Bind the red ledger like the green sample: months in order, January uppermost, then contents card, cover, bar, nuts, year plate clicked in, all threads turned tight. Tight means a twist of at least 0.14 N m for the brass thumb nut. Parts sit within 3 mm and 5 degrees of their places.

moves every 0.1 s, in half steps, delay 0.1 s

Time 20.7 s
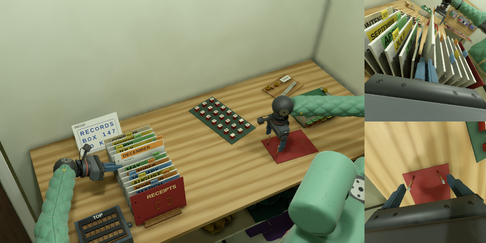C544 R604827557500600500467500594102e730772542 L439803506588534534542479412005e420746369

R504458506501520498500 L491386516e510462522
R508464512501532498500 L496392516e511464524
R511464520500546500500 L510410517499500497500e511470524
R516462524500556500500 L532436518493500495500e512474529
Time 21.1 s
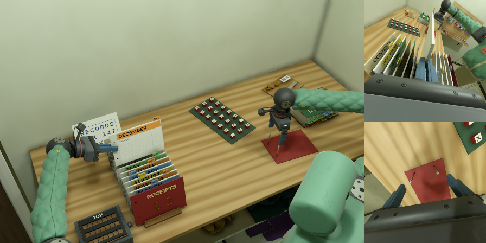C544 R605818559500600500484500599102e730771541 L438780510588534534542479412005e422737371

R518458525500560500500 L561466520487500495500e509482534
R516456524502558501500 L586488523482500492500e511482541
R516456524500558500500 L602502526478500491500e512484549
R516458524500560500500 L608504527478500491500e514484554
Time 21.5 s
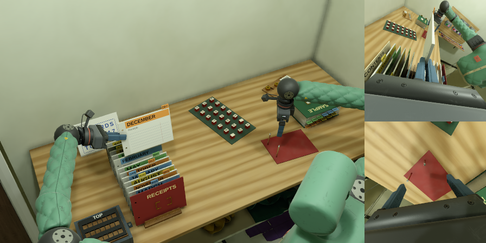C544 R609810565500600500527500596102e732771540 L452774516589533531541467415005e425731376

R515456526500560500500 L610506527477500492500e515486561
R514456523500560500500 L608506527478500491500e516488564
R516456524501560498500 L610510527476502490500e519490569
R515456526501560498500 L609514529476500490500e520494571
